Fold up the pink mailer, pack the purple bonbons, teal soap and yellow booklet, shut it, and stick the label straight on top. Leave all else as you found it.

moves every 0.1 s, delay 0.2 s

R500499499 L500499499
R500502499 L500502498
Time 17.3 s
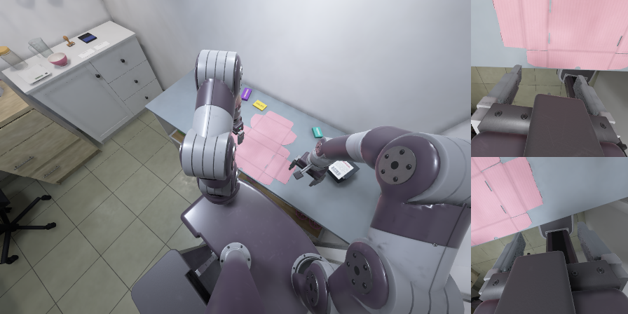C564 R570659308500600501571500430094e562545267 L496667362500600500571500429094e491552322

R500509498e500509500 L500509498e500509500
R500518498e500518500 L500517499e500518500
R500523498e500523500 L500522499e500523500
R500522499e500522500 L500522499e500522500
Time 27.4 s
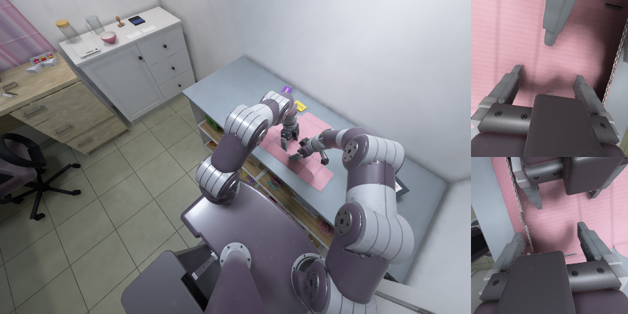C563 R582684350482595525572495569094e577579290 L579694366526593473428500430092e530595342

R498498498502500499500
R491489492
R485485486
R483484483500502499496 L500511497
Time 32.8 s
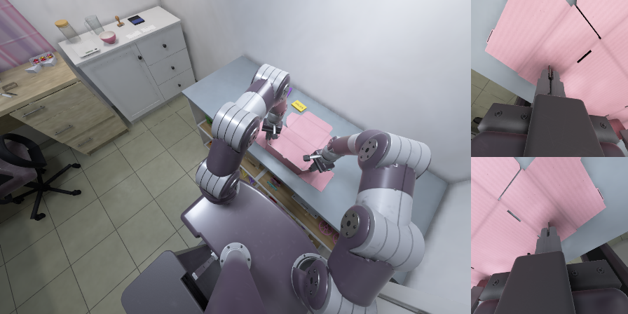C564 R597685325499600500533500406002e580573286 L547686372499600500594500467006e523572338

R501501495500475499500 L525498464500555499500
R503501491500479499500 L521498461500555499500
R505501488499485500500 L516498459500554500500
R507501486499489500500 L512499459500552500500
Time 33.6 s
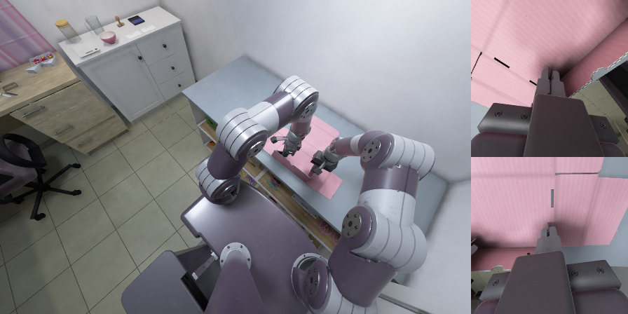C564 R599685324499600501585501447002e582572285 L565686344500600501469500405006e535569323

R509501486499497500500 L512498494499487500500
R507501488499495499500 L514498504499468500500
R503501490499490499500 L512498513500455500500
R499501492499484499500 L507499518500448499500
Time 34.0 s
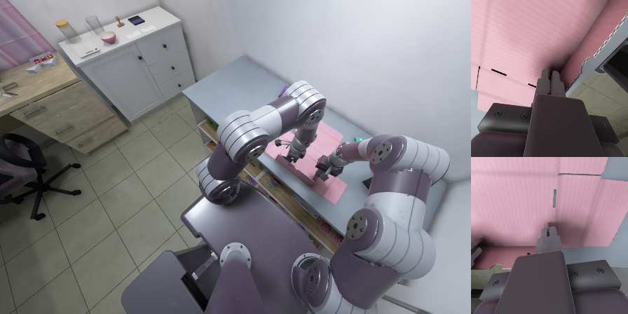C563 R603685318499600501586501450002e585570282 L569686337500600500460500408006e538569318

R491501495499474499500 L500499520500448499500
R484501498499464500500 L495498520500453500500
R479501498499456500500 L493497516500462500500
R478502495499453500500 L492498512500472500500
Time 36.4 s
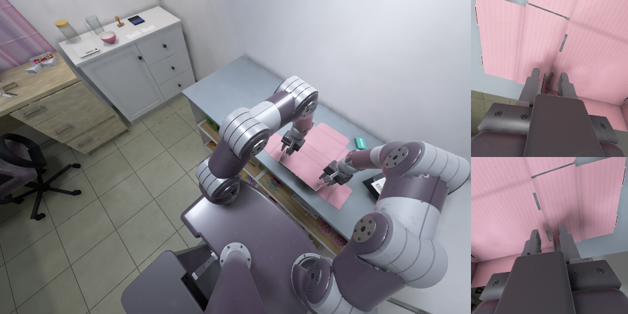C564 R610685310499600500565500424035e590569278 L568686350500600500577500436035e536571326

R518468506502498500500 L506467518499501497500
R534479512504496501517 L513479534498504496518
R545496519505494502500 L519496545498506496500
R548508524505494502504 L523508548499506496504
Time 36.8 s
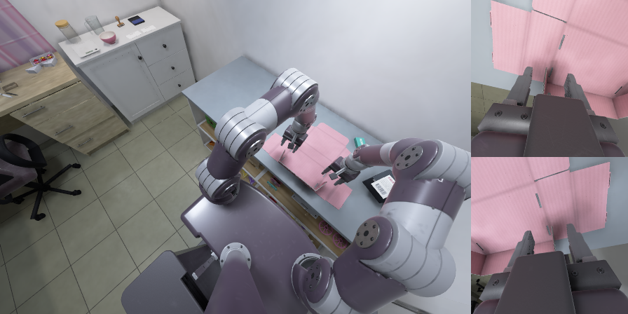C563 R613675312500600501565501424059e589563275 L570675354502600500577498436058e533565326

R543520526503496501500 L526519543500505496500
R535525525502498500500 L525524534
R520519515 L515518520
L505507507501500499500
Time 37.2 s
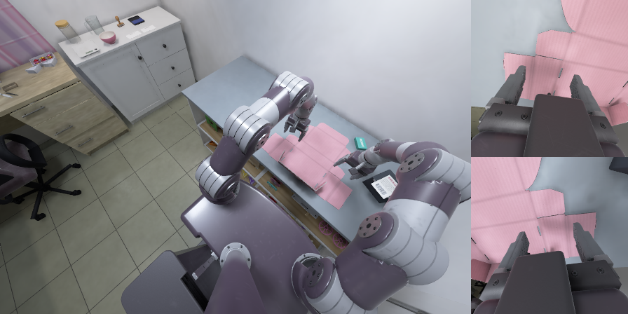C564 R632677321496600507570507429080e599575276 L578678372507600497571493430080e535576336

hold
R498498499
R499502500 L500501498
R499512499499500501500 L501512497499501501500
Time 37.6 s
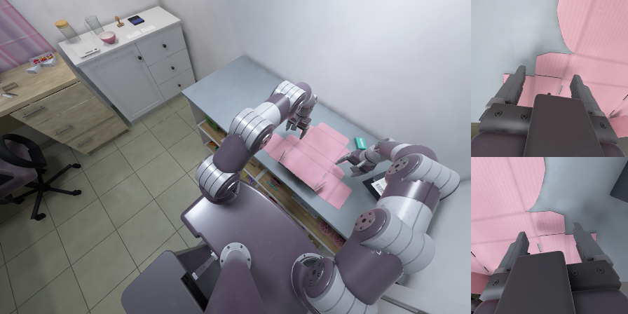C564 R637682325496600508571508430080e602583278 L582683377508600497571492430080e537584339

R497522498 L501522496
R497526498499501501500 L500525495498501501500
R496523498499501501500 L499522495499500501500
R497517498499500501500 L499517496
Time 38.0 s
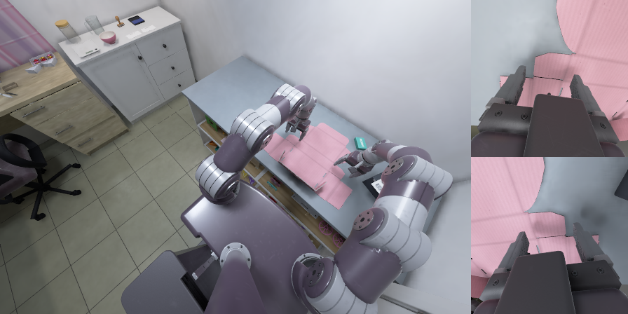C564 R637687325496600507571508430080e603587279 L583687376507600496570492429080e538588340

R498511499 L500511498500500500500
R499505499 L500505499
hold
R499504499
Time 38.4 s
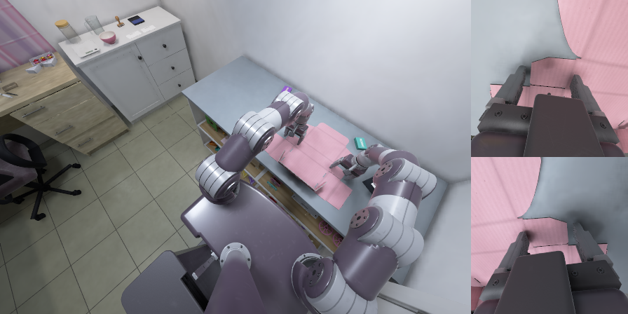C564 R636694325495600505570507429080e604593280 L583695375506600495570492429080e540595340

L500503499
hold
R496502502 L503502496
R493501505 L505500493
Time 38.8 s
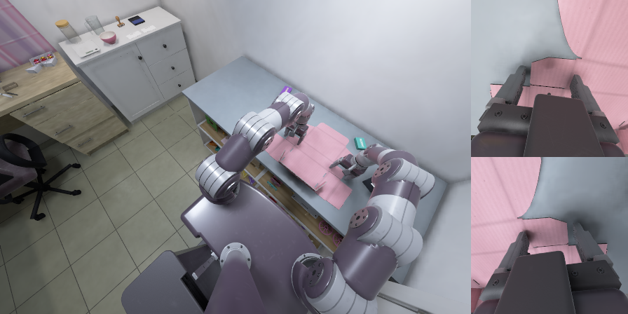C563 R636694325496600505570506429080e604594281 L583695376505600495570493429080e540595341

R492500506 L506500492
R493500505 L505499494
R495496503501500501500 L503496496500500500500
R496492502500500500500 L502491497501500501500
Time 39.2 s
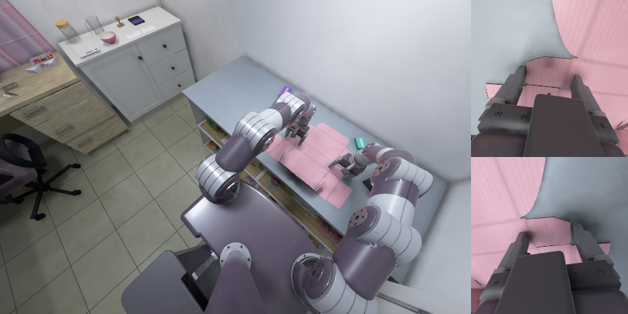C564 R635694326496600504570506429081e603594281 L584695374505600495570493429081e541595340

R495487503498500498500 L503487496503500502500
R494484504496500496500 L503484494504500504500
R493484505495500495500 L505484492504500504500
R493486506496500496500 L506486492504500504500
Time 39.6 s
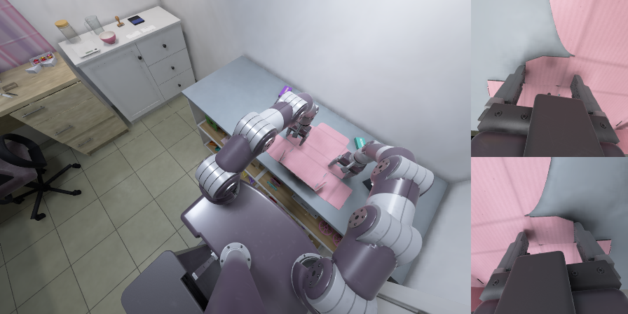C564 R634692326497600502570503429082e601591281 L585692373502600498570497429082e541592338

R494491505498500498500 L505492494
R497498503501500501500 L502498497
R504507495505500505500 L495507504495500495500
R510515489509500509500 L489514511491500491500
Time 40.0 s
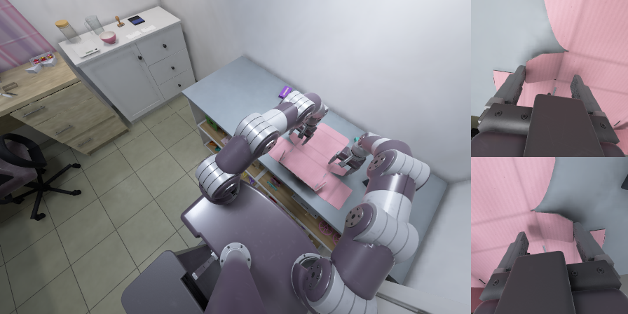C564 R632686328504600495570494429082e597589284 L587687372496600504570506429082e544589334

R510515489511500510500 L489515511490500489500
R505509494511500510500 L494509505490500489500
R497501501511500510500 L501501497490500489500
R492495506511500510500 L506495492490500489500
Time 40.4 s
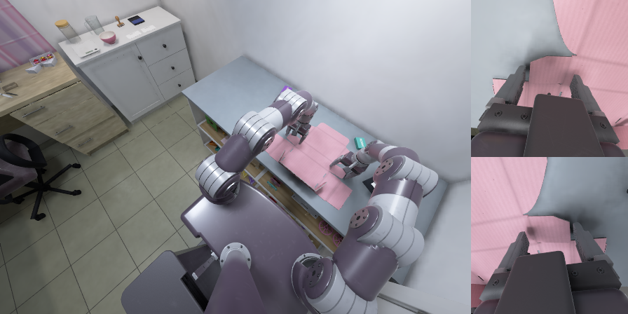C564 R635691325494600505570508429080e603591280 L583692375505600494570492429080e539592340

R492486508510500509500 L507487491491500491500
R493480507508500507500 L506480492493500493500
R489477509505500505500 L509477489495500495500
R485477512503500503484 L513477485497500497484
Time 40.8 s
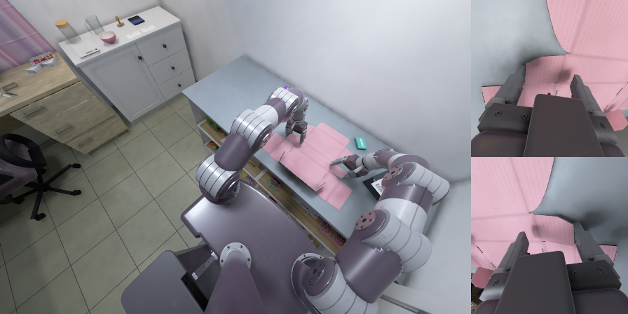C564 R634690326481596519568527432082e607591276 L585690373519596481568473432082e536593343

R483480515502500502500 L516480483498500498500
R482486516502500502477 L516486482498500498466
R482495516501500502500 L516495482498500498500
R485503515502500502483 L515503484498500498483
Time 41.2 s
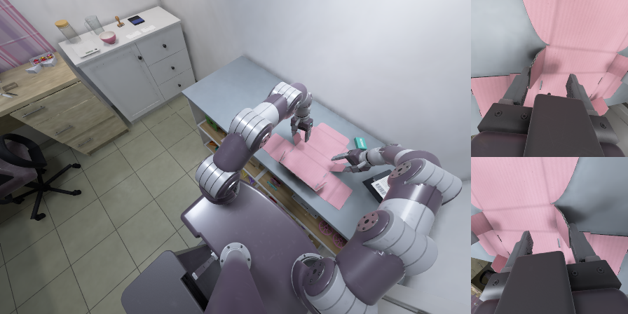C564 R629681331476594525566534433065e605585276 L590682368524594476566466433065e536587341

R486511513502500502500 L513511486498500498500
R488516510502500502500 L510516488498500498500
R490518508502500502500 L509518489498500498500
R492517507502500502500 L507517491498500498500
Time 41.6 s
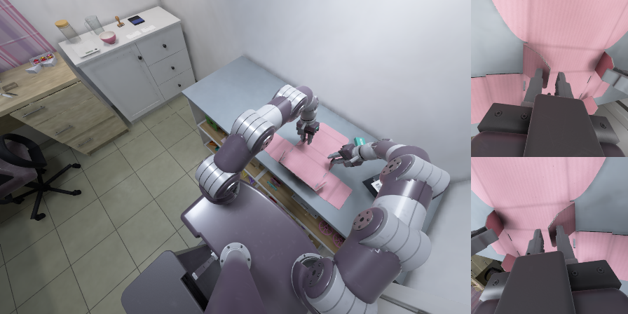C564 R622682338473593527565538434025e602587279 L596682362526593473565463434025e539588339

R494512505 L504512495
R495505502501499499519 L501505497501501500524
R491486498498492493500 L498485498508506503500
R486470494497483488522 L495468499514512507528
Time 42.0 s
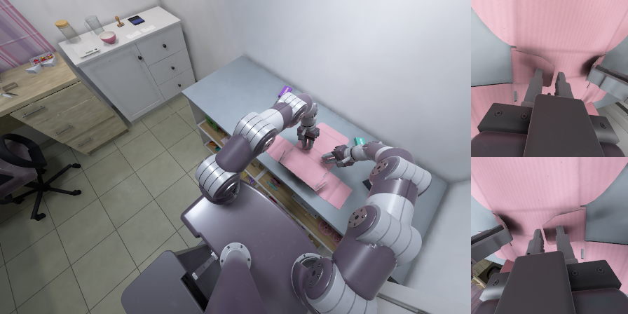C564 R619689341471591528564540435025e601594281 L599689358528591471564459435025e541594338

R482469488500473487500 L489466502517520506500
R480479483504467489507 L483474506516527503512
R479487483506464491500 L483482509514531502500
R478492484507462491508 L486487510513532502506
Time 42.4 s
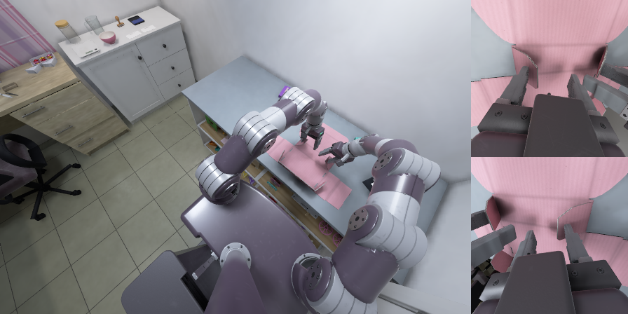C564 R614680339478595522582530451052e596582282 L598680359519597483554475420070e542584333

R477498487507462492500e490484499 L488492509511532502500e499496497
R476503489507463492509 L491494509509533502504
R475508493507463492500 L493496508508533502500
R475513494507463492509 L494498508507533502500
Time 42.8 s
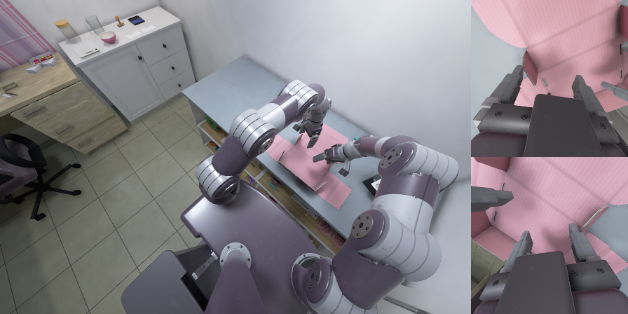C564 R605678333480596520598519504067e591573280 L592675363511599494512493401089e540578331

R475516496507463493500 L495499507507533502500
R477515496507466494500 L496500507507533502500
R485509497505478496500 L497501507506533502500
R494503498 L497502507505531502500
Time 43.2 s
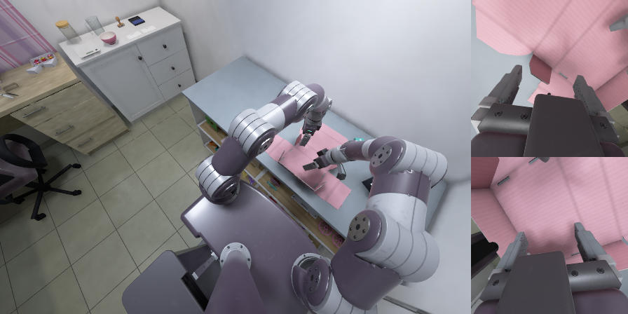C564 R595683331481596519583505555085e586573282 L590675366507600500464502407093e540578331

L498501504504520502500
R499499499500500500500 L499500501502508501500
hold
hold
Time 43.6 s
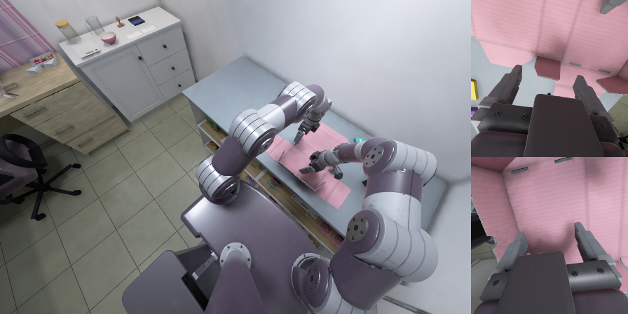C564 R591686331481596520571500570085e584575282 L589676369505600504430507429093e540579331

R500499499
hold
R498504501 L498506499499499500500
R494514504 L496517499498499502500
R492519506 L495526499497500503500
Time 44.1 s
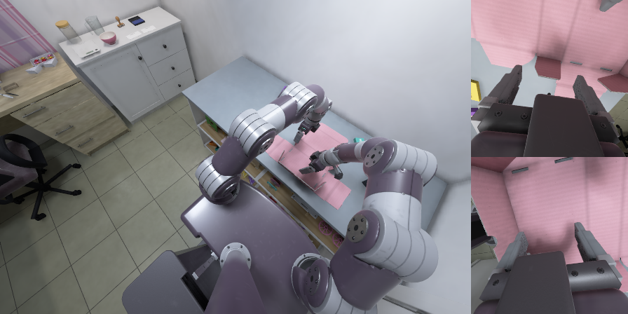C564 R591686331481596520571500570085e584575282 L589676369505600505429507430093e540579331

R494517505 L496528498497500503500
R497514502 L497521497498500502500
R498512499 L499509498
R499509499 L497500496500500500500
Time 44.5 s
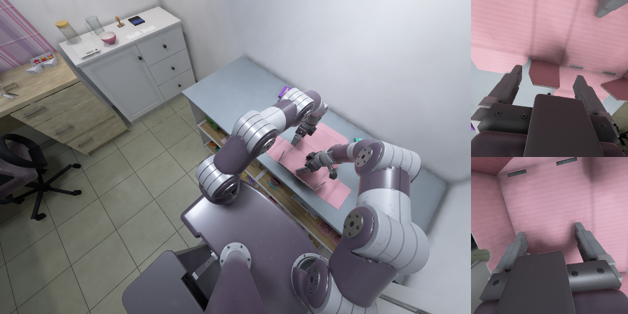C564 R589693333481596519571500570085e583580285 L587685369501600501429501430093e542587333

L492499492
L490496490
L490491490499500502500
L488488488497500503500
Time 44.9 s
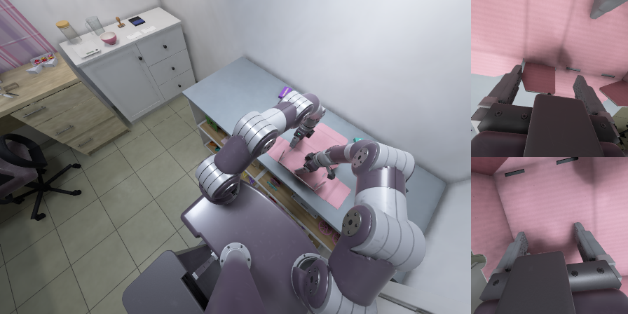C563 R589694334481596520571499570084e584582286 L586688368501600500429501430093e543588334

L486488486496500504500
L484490484495500505500
L483491483494500506500
L482494482494500506500
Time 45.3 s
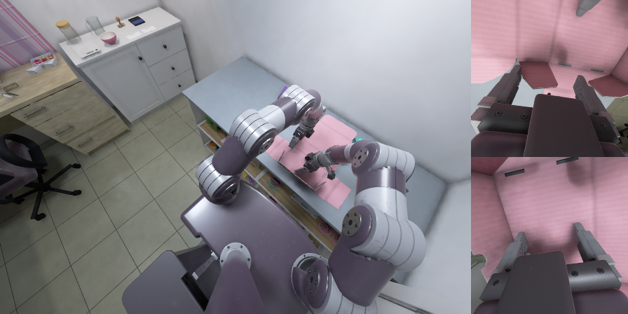C563 R589694334481596520571499570084e584582286 L583682365500600499429500429094e541581332

L481497481495500505500
L481501481496500504500
L482504482496500504500
R499508498 L483506483496500505500
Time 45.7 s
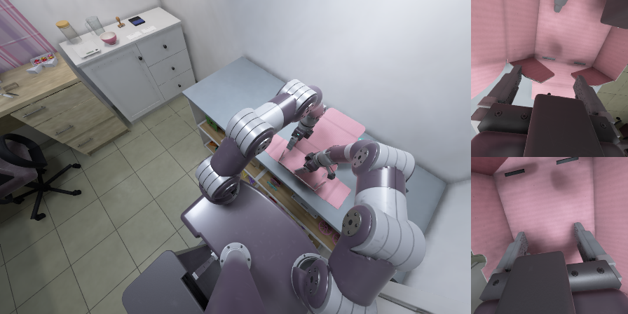C563 R590694334481596520571499570084e584582287 L578678359495600495429493430094e539575330

R499506499 L484507484495500505500
R499505499 L487508488497500503500
R499504499 L490509494502500498500
R499503499 L495509497504500496488
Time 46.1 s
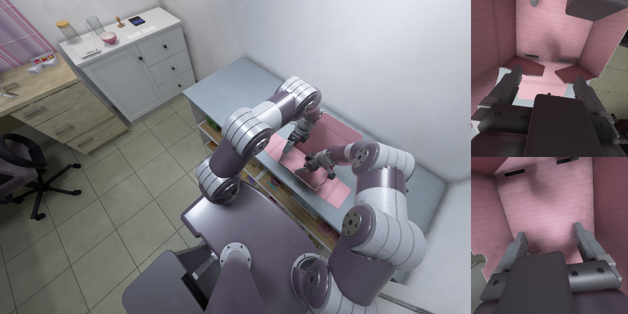C563 R590694334481596520571499570084e584582286 L571679353492599492430489430093e537572328

R499502499 L499511497504500496500
R499501499 L504512495503499497489
L507513490503499498500
L509512488502500498493
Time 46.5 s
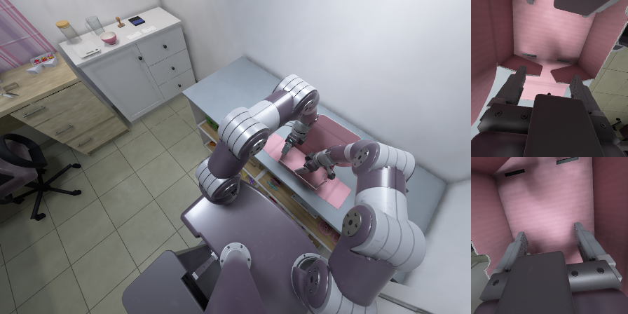C563 R589694334481596520571499570084e584582286 L570680352498600497429496430079e535570326

R499501499 L509513487
R502490495499500500488 L506511490499500500507
R507469488 L502509494
R513453483498501499477
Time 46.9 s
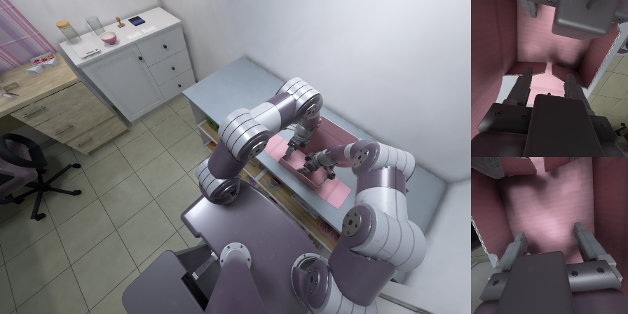C563 R589694334481596520571499570085e584582286 L574681349500600501429501430058e537570324

R517450479497504499500
R521459475495513499488
R527474469493524499500
R530488467491531500490
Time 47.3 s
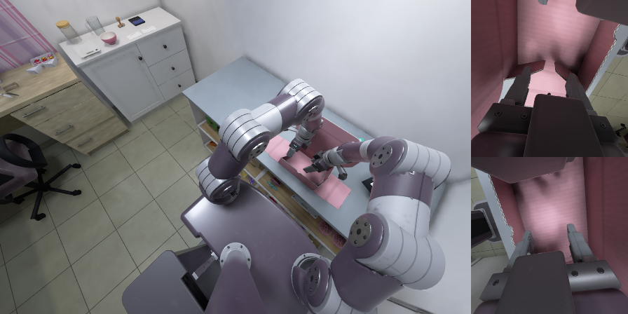C563 R594679327483597518573500568060e584568279 L575681348501600501429501430063e537570323

R531494468491534500500
R531497468491535500491
R531498468492535500500
R532501467492535500491
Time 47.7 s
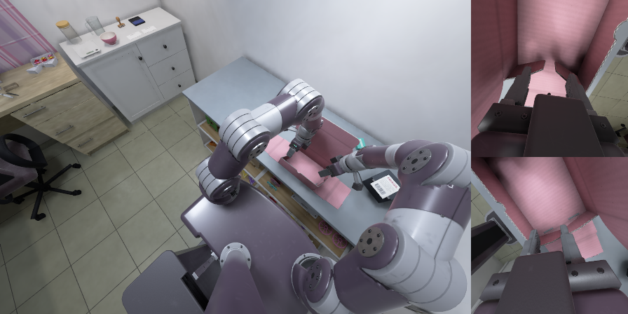C563 R606671314489598514594505534038e588560272 L575681348501600501429501430063e537570323

R533504468492535499500
R535510467492536499491
R538516467493536498500
R540521468494535498496
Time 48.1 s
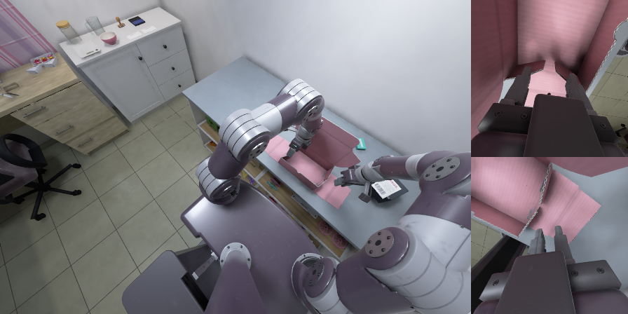C563 R619672301494600508598507484020e594559266 L575681348501600501429501430063e537570323

R541524469495534497500
R533520475496527497500
R517510487498514498500
hold
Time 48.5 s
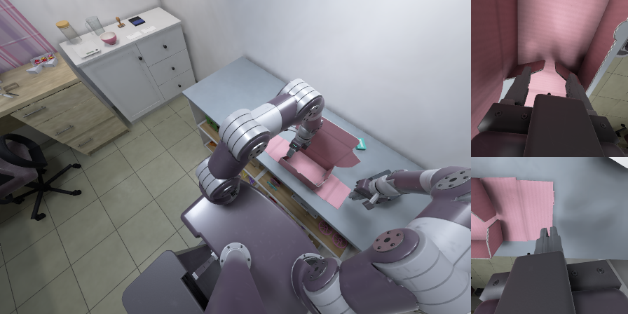C563 R635680288498600501579503438004e605566262 L575681348501600501429501430063e537570323

hold
hold
hold
hold
